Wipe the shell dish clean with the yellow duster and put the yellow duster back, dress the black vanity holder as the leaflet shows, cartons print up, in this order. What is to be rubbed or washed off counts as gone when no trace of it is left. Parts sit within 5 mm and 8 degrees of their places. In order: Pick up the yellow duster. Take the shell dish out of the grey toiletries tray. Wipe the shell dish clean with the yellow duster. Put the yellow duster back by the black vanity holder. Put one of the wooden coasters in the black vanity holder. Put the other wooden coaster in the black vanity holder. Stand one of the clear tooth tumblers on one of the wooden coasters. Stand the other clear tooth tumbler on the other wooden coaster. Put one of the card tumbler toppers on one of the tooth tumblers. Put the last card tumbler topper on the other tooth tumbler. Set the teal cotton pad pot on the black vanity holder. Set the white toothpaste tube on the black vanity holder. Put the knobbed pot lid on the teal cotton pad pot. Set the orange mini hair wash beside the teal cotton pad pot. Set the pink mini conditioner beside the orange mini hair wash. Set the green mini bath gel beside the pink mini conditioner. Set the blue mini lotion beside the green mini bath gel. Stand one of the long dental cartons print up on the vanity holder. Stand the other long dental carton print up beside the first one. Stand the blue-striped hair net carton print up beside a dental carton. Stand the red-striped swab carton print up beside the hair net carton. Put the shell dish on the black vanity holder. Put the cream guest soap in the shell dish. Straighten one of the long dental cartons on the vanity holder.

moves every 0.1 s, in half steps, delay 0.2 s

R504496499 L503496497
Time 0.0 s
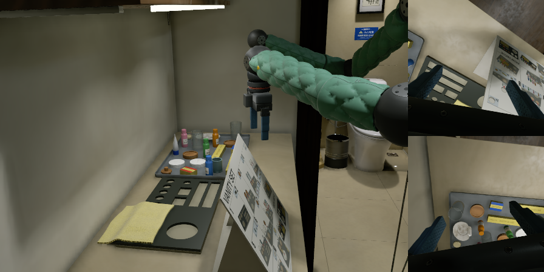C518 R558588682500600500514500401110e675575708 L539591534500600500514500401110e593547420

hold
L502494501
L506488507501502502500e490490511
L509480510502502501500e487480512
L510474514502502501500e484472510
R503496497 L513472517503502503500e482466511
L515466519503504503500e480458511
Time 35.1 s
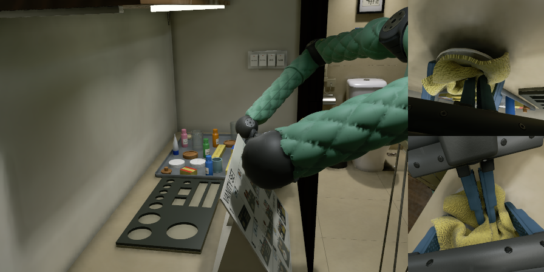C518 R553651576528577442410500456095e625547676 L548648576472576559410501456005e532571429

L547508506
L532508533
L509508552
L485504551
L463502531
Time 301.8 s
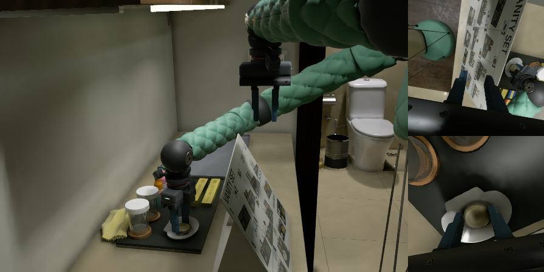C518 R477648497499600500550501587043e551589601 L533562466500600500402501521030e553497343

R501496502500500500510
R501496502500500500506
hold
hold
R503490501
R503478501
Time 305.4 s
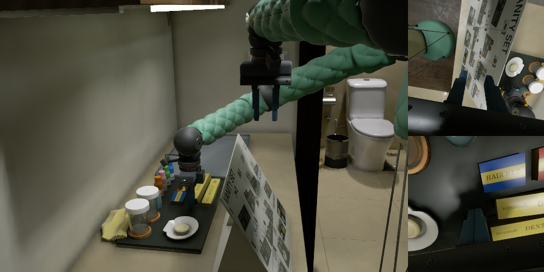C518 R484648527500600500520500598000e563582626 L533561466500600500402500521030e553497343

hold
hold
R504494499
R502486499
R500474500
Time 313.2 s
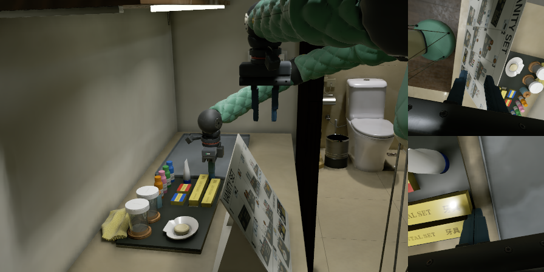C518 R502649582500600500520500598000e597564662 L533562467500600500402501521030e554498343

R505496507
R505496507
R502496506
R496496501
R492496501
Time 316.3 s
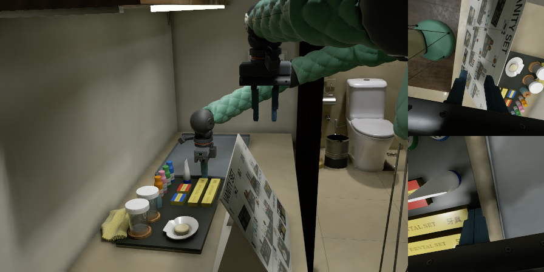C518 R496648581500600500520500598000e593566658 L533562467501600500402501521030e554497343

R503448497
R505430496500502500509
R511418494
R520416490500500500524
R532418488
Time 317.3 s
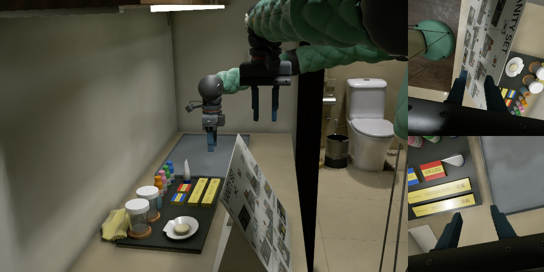C518 R505617578499600500521500598049e598554665 L533562467501600500402501521030e554498343

R548466480
R529478487
R514488493
hold
hold
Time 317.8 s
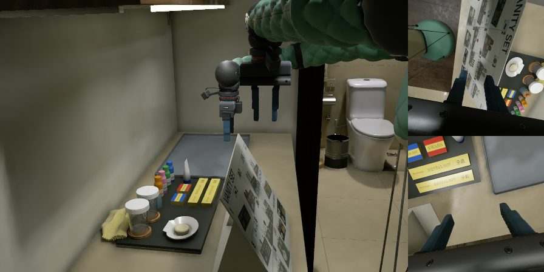C518 R519605573499600500521500598080e602549668 L533562467500600500402501521030e554498343

hold
hold
hold
R503496497
hold
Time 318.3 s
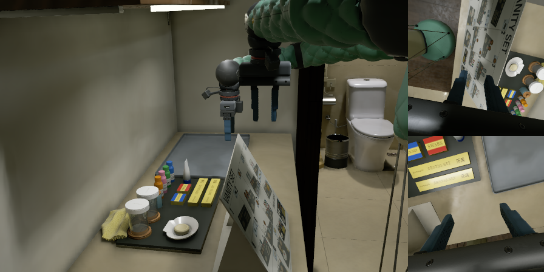C518 R519605573500600500521500598080e603549668 L532562467501600500402501521030e554498343

hold
hold
hold
hold
hold
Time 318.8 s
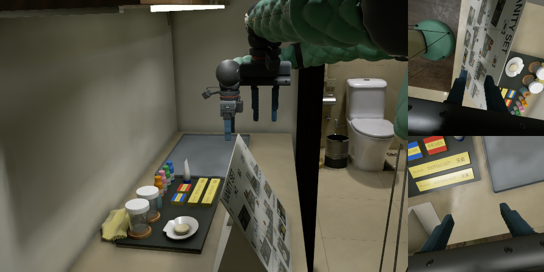C518 R519605573500600500521500598080e602549668 L532562467501600500402501521030e554498343

done
